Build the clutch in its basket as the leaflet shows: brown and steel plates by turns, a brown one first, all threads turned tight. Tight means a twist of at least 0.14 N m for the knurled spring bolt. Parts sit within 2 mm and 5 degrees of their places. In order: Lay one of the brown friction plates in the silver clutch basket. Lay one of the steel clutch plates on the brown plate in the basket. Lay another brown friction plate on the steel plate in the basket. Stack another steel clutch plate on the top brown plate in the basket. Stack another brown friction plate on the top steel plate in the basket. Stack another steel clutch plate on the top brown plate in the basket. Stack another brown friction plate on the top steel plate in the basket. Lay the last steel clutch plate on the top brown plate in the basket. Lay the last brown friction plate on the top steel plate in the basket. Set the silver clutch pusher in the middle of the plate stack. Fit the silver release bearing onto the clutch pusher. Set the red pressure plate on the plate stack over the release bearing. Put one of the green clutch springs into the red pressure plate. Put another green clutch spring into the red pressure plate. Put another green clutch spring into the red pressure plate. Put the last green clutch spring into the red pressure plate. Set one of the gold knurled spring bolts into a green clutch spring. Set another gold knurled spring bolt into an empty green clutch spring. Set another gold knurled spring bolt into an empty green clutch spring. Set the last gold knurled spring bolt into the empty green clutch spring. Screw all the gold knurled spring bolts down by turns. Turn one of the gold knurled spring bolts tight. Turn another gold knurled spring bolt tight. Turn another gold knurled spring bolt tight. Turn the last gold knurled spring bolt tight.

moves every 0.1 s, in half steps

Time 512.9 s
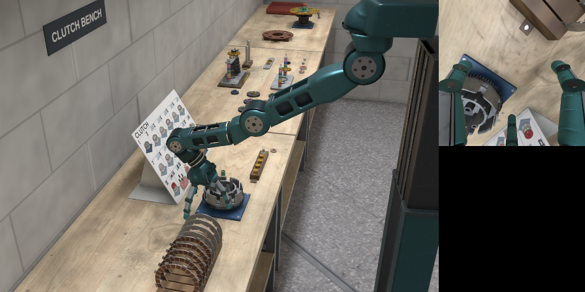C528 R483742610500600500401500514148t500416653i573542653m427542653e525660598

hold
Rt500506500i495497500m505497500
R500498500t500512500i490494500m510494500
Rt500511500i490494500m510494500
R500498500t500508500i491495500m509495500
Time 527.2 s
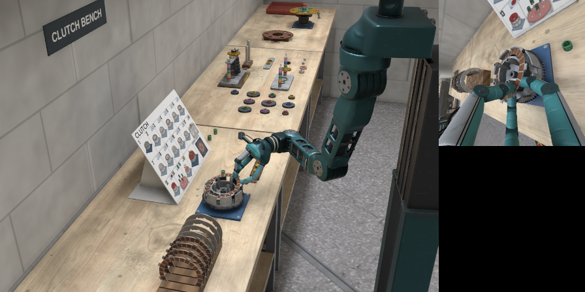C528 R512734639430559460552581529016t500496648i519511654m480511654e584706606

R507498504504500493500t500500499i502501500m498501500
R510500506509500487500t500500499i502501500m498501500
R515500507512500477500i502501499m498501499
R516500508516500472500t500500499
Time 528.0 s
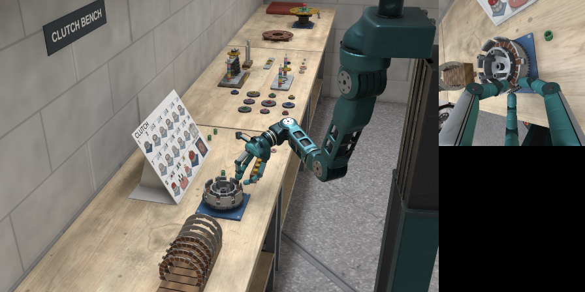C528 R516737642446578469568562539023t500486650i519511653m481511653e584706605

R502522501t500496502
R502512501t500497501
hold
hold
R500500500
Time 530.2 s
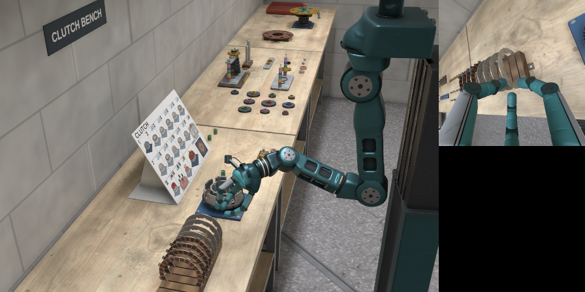C528 R499725576437574478569567528023t500481652i517510652m483510652e609708576

R485494443
R493496470500498504500
R498498489
hold
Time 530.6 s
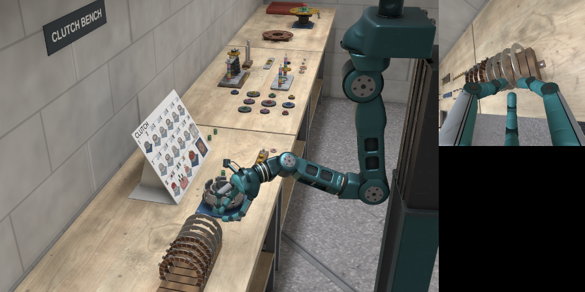C528 R498724570435572477567569528023t500481652i517510652m483510652e611708578

hold
hold
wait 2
R488516504
R476532508
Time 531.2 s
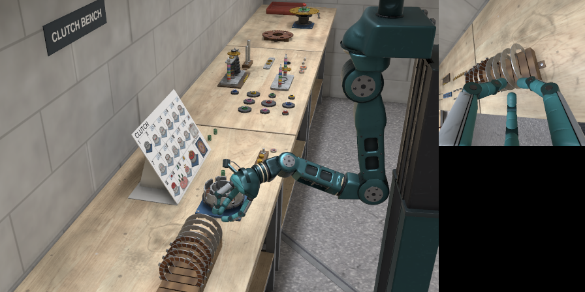C528 R497725571435572477566569528023t500481652i517510652m483510652e610708578

R472538510
R477534509499500497500
R485524509
R493512507500500500500
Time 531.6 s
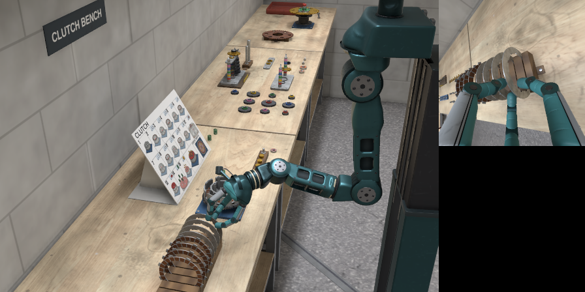C528 R492732573436573476567568528023t500481652i517510652m483510652e606709579

R498504506
hold
hold
hold
R500500500i488493495
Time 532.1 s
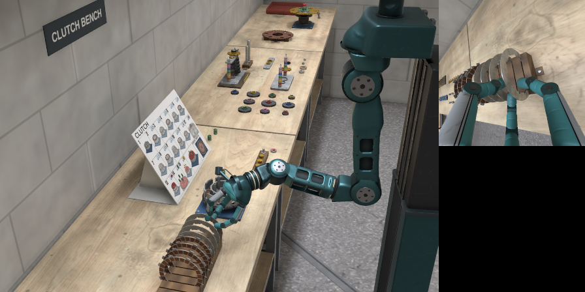C528 R492732573435573477567569528023t500481652i517510652m483510652e605709579

Ri485492492
Ri486492491
Ri486492490
Ri487493489
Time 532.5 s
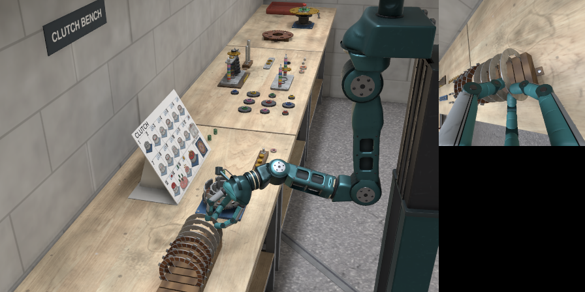C528 R492732573435573477567569528013t500480652i504502645m483510652e605709579

Ri487493489
hold
Rt500502500i487493489m501499500
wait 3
R500490500
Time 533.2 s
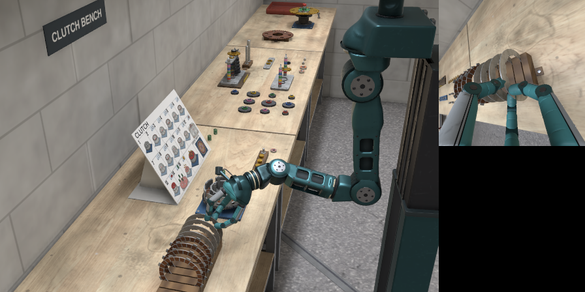C528 R492732574435573477567569528013t500479653i502501643m482510653e605709579

R501478503
R501456503
R501440503503500499500
R506444506514496500500
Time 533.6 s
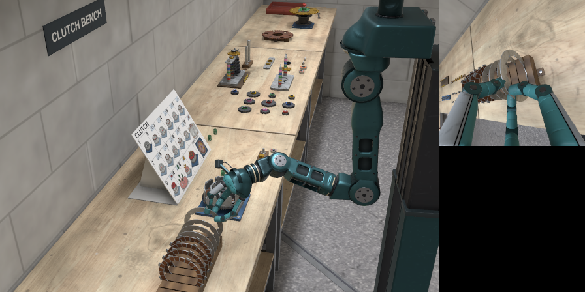C528 R492725574435573477567568529013t500479653i502501643m482510653e604709579

R510462514526492500500
R513478520534490498500
R513486525539490499500
R514490530539492499500
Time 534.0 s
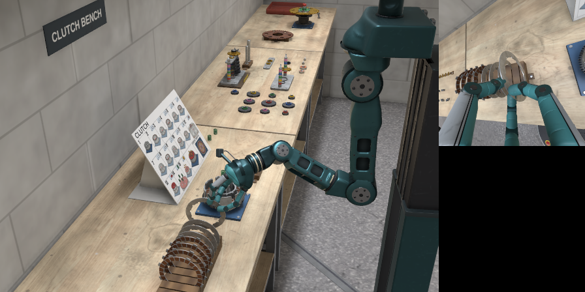C528 R494719578437577490565559547013t500479653i502501643m482511653e602710579

R513490535539492499500
R513490539539494499500
R513490542539494499500
R514490545540496497500
